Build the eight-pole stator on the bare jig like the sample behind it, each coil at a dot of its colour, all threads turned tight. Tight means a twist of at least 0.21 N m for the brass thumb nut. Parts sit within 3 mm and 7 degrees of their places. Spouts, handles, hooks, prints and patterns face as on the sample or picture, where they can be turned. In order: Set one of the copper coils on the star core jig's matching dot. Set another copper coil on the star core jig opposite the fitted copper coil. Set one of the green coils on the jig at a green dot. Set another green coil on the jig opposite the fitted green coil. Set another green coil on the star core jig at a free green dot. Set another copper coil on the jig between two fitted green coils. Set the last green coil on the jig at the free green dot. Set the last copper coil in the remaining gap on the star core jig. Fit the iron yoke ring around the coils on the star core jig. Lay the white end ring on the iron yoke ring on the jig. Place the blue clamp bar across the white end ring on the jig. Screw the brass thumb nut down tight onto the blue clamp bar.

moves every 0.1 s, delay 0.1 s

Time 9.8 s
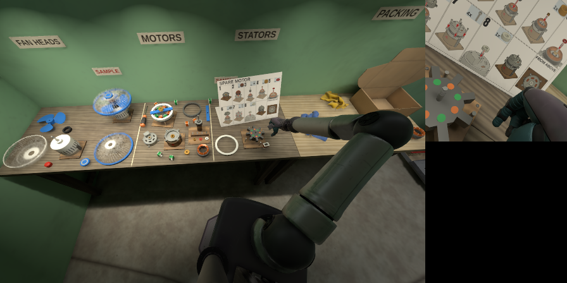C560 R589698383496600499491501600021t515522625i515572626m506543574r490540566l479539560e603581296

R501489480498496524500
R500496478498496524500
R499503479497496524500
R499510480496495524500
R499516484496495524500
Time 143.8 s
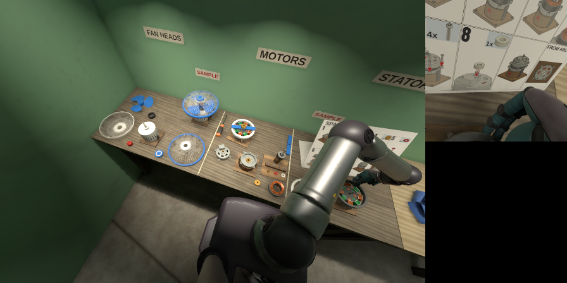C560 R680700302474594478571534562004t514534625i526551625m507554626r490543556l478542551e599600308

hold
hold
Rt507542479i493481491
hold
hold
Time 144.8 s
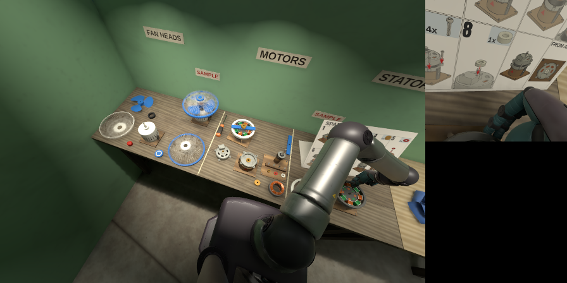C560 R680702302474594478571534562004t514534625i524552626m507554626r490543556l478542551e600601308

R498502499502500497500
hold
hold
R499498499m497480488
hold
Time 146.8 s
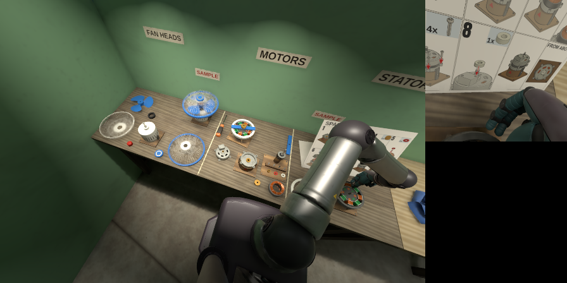C560 R680701302478596481572529563016t515530624i524561625m506562625r490541563l478539559e599599308

R497462497512500486500r500500502
R496459496514500483500t500503500
R496466497512500486500t499504500
R498479498508500491500
hold
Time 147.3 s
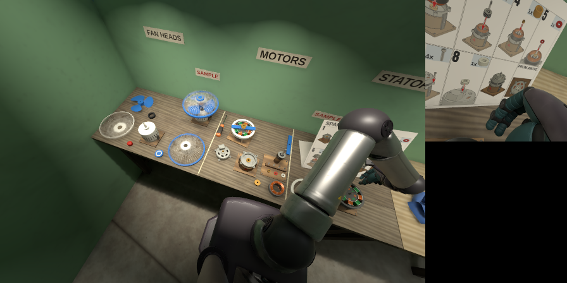C560 R680687302496600496575506566016t516531625i524561625m506562625r490541566l478539560e595583305

hold
R499499499
hold
R496499499
R485499501500499500500
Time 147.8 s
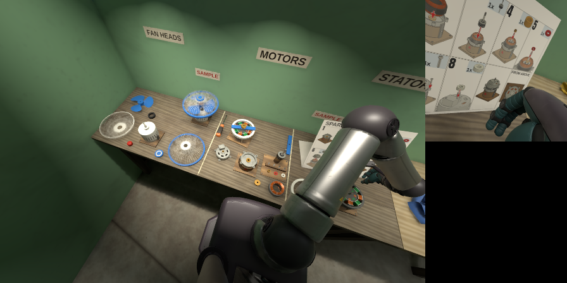C560 R680685302499600499575501566014t515532625i524561625m506562625r490541566l479539560e595580304

R471499503500498500500
R454499506500497500500
R443499507500496500500
R435501508500495500500
R433502507500495500500
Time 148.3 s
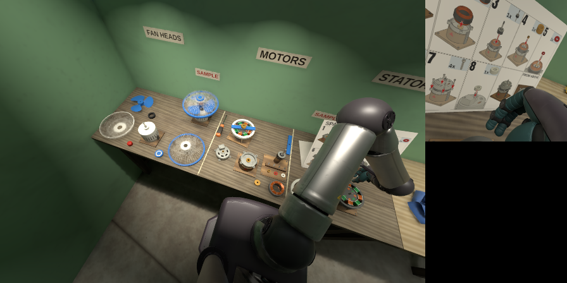C560 R667685304499600499573501568014t515532625i524561625m506562625r490541566l479539560e588575306

R433508507500495500500e464488511
R436515506500495500500e468498514
R444529506500495500500e477515520
R456539504501495500500e488529523
R472543502
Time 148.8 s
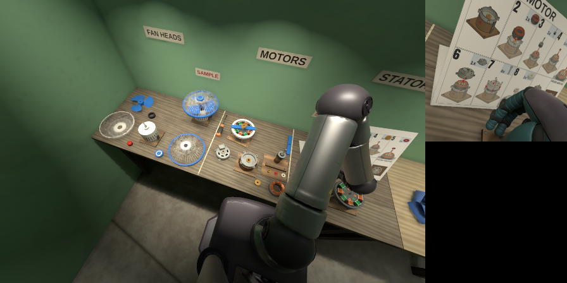C560 R640689308500600499568500573014t515532625i524561625m506562625r490541566l479539560e574571312

R485538500500497500500
R494525500
hold
R499504499
hold
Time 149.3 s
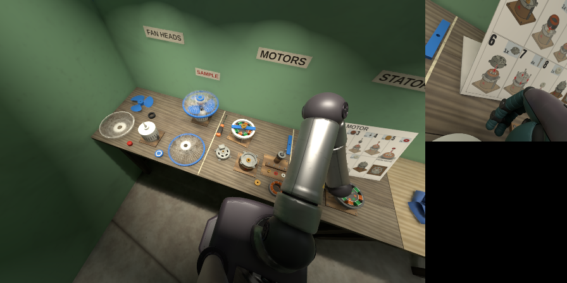C560 R633703308500600499565500576014t515532625i524561625m506562625r490541566l479539560e574583318

R500500499
hold
hold
hold
R501499499
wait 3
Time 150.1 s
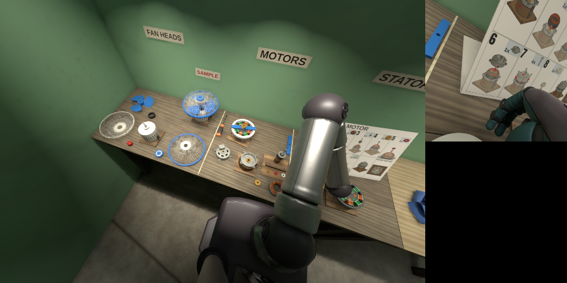C560 R633703308500600499565500576014t515532625i524561625m506562625r490541566l479539560e575583318

R501510499t500494500i500506500m500506500
R501521499501500500500
R500527499
R500527499e507528507
R499523499e504524506
R500518499e503520505
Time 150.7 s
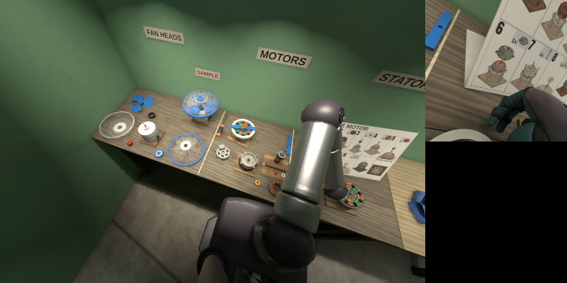C560 R633711308500600500565500576026t515527625i524567625m506567625r490541566l479539560e577590320

R500511499
hold
hold
hold
hold
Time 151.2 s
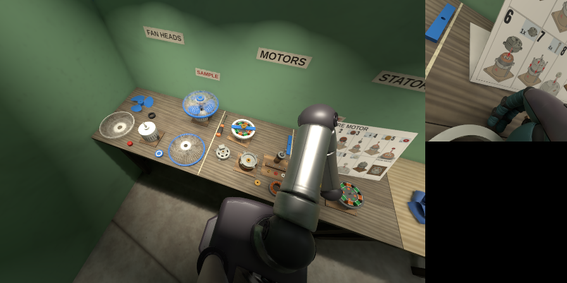C560 R633716308500600500565500576026t515526625i524567625m506567625r490541566l479539560e578596321

Rt500507500i500495500m500495500
hold
Rt500507500i500495500m500495500
Rt500506500i500495500m500495500
Rt500505500i500495500m500495500
Rt500506500i500495500m500495500
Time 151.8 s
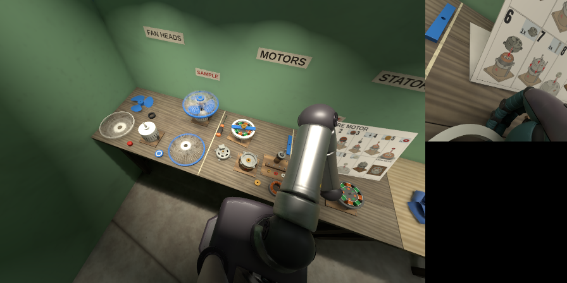C560 R633716308500600500565500576010t515535625i524561626m506560625r490541566l479539560e578596321

Rt500502499i500499500m500499500
Rt500509496i499497498m500497498r500500499l500500499
Rt501515494i498494497m499494497r500500497l501500497
Rt502519493i498491497m499492496
R500493499r500500497l501500497
